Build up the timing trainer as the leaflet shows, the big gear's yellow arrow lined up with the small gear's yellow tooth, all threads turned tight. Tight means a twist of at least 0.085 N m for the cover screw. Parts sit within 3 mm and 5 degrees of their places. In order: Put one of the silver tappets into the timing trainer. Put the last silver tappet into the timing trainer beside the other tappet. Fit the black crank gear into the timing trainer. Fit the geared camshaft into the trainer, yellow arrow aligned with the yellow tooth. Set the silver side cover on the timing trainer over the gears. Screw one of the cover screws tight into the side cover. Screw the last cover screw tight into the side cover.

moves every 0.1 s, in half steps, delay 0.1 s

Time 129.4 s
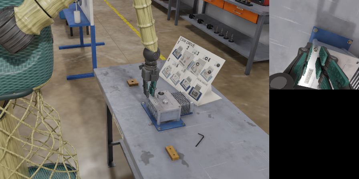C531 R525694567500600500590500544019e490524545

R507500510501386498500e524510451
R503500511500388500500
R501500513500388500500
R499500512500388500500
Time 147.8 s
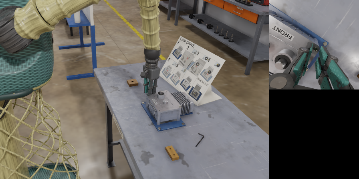C531 R526694572500600500435500576019e503534514

R488500505500388500500e516530449
R487502503500388500500e513530452
R485500500500388500500e512528456
R486500498500390500500e510526457
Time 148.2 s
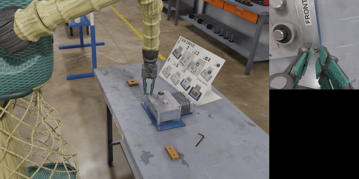C531 R524694573500600500400500502019e506540503

R489498495500392500500e509526461
R490500493500392500500e507522460
R492500492500394500500e506520464
R494502490500398500500e505522468
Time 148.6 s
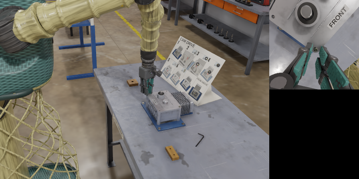C531 R521694572500600500431500428019e508546494

R496500491500398500500e503516468
R497500489500398500500e502518469
R499500489500398500500e502516471
R503500490500398500500e502516471
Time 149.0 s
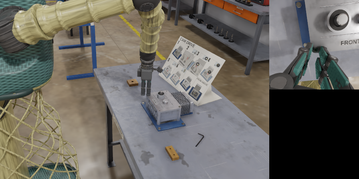C531 R520694569500600500500500400019e509549487

R505500491500398500500e501516473
R505500491498404499500e502514478
R506500493498416499500e501512482
R505500497500442500500
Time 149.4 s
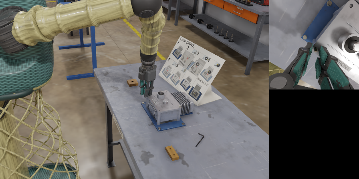C531 R521694567500600500562500422019e509553482

R502500501500474500500
hold
hold
R498500499500502500481
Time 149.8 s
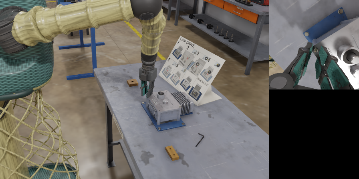C531 R522694567500600500585500448019e509554480

hold
R500500500500500500500
hold
hold
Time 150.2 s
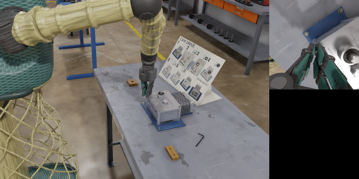C531 R522694567500600500585500447009e509554480

R498500501500520500500
R495500505500550500500e500494506
R494500507500576500500
R493500509502590501500e499488518
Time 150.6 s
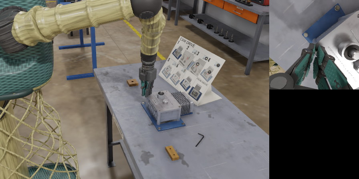C531 R521694567500600500575499433008e509553481

R495500511502598501500e499488520
R497500512502602501500e499490525
R499500512500602500500e499486527
R501500513500602500500e499486527
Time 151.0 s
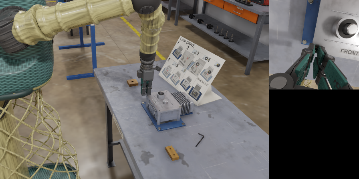C531 R520694569500600500512500401008e509550486

R503500511502604501500
R506500510502606501500
R508500508500606500500e495480534
R509500507500608500500e494480536
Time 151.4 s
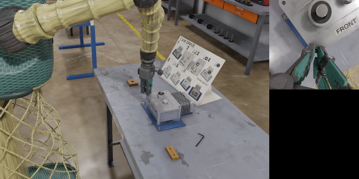C531 R521694571500600500439500421008e509546493

R511500505500608500500e492476537
R512500503498608499500e490474543
R512500501498612499500e490472545
R511500499498614499500e487468548
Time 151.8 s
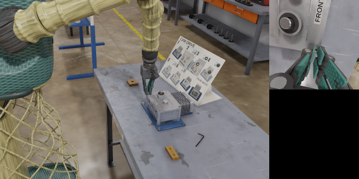C531 R523694573500600500400500490008e507542500

R510500494500614500500e483466553
R508500492498612499500e480466557
R507500491498612499500e479466561
R505500489498614499500e477468566
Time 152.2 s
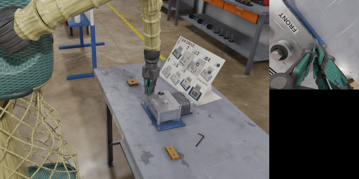C531 R526694572499600501427499569008e504536510

R503500488498614499500e474468570
R499500487498614499500e473472569
R497500489498612501500
R495500488498612501500
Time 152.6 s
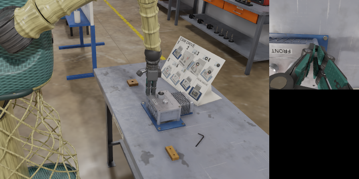C531 R527694569500600501504499600008e499529523

R493500490498612501500
R490500491498612501500
R487500494498612501500e473488561
R487500496498614499500e474490555
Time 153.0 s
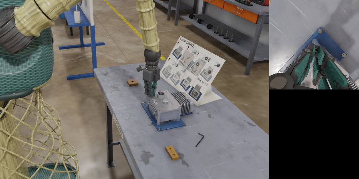C531 R526694567500600501578499563009e494525536

R487500496498614499500e475494553
R486500498499612502500
R487502503499612502500
R488502505499604502500
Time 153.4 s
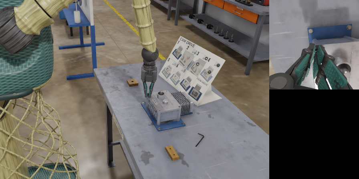C531 R523694566501600501599499483008e488523547

R490502506499588502500
R495500505499556502500
R498502501500522500500
R498500499500504500500
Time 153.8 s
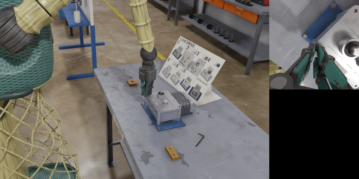C531 R521694567500600500569500428008e484523556

hold
R498500499500498500511
hold
hold
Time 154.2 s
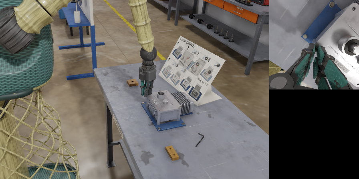C531 R521694567501600500568500426010e484523556

hold
hold
R502500499500480500500
R505500497500452500500
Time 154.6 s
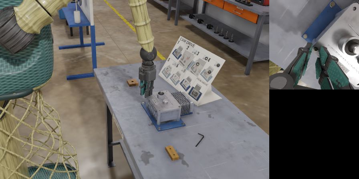C531 R521694567500600500568500427019e484523556

R507498496500428500500e518500466
R510498494500412500500
R509500496500402500500
R510500501500400500500e525508455
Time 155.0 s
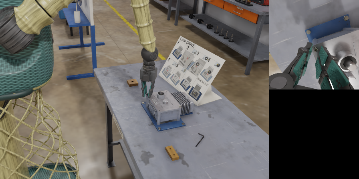C531 R523694566500600500597500477019e487523550

R512500503500402500500e524506453
R510500503500402500500e523506454
R510500503500400500500e521506454
R508500508500400500500e522510452
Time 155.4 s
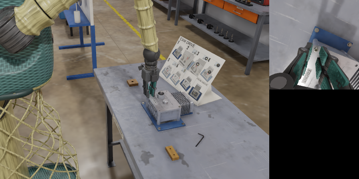C531 R525694567500600500586500550019e492524540

R506500510500402500500e522514450
R506500510500402500500e523514448
R504500509500412500500e522516452
R502500509500426500500e518514459
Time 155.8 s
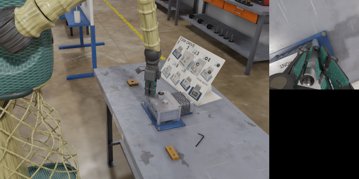C531 R527695569500600500530500595019e497527529

R500500506500452500500e511510474
R499500502500482500500
hold
hold
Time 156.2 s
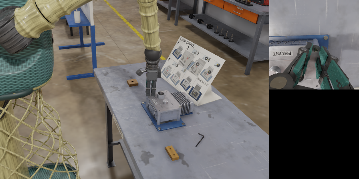C531 R527695569500600500501500600019e499529523

R499498504500476500500
R498498506500452500500
R498500506501444498500e514514464
R498500506500448500480
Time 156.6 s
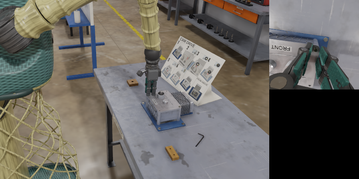C531 R527694570500600500478500598019e500530521

R499500504502468501500
hold
hold
R500500500498504499500
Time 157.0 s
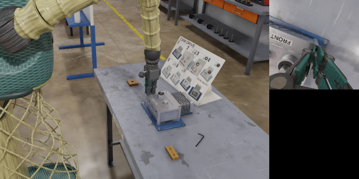C531 R526694571500600501460500591008e502533515

R501500498500528500500
R502500494500554500500
R500500492500576500500
R499500489498592499500
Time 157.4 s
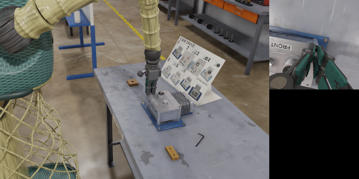C531 R527694570500600501485499599008e501531518

R499500489498596499500
R496500491498596501500e477484554
R494500490498596501500e480490549
R494500492498594499500
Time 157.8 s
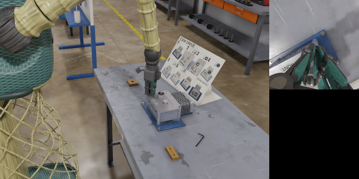C531 R526694568500600501554500584008e496527530

R493500494498584499500
R493500496498568499500
R495500496500540500500
hold
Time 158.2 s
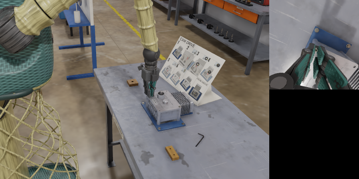C531 R525694567501600500591499542009e492524540

hold
R500500500499500502510
hold
hold
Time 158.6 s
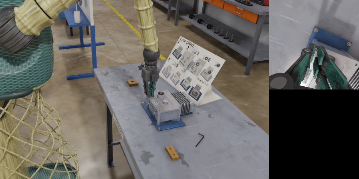C531 R525694567500600500592500540015e492524540

R500500500
hold
hold
R498486499
R498470499
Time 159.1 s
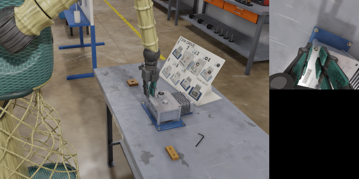C531 R525694567500600500592500540019e492524540

R492448500
R484430500e467442478
R471416498e455430475
R459416497500500500540e448426477
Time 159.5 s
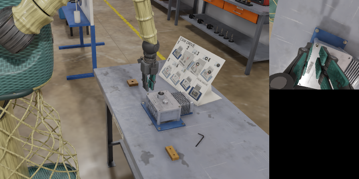C531 R522682566500600500592500540019e487516537

R461434498500500500540e455442483
R469460498500500500539e470464490
R484484498
hold
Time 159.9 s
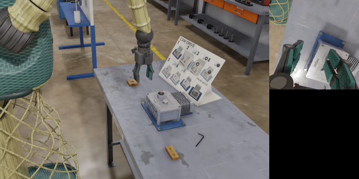C531 R515670566501600501592499540060e477503534

R500500500
hold
hold
hold
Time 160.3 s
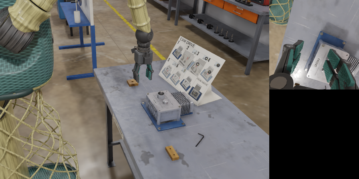C531 R515669565501600501592499540060e477502533

hold
hold
hold
hold
hold
